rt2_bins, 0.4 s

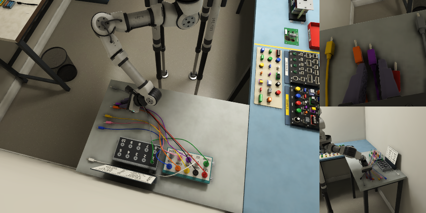R 559 -310 18, -7 -79 -61, -100 10 -1, 19. Base. Camera 967 -36 952, -39 -7 -92, -6 100 -5

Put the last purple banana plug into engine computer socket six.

0 126 112 126 128 128 128 211 128 128 128
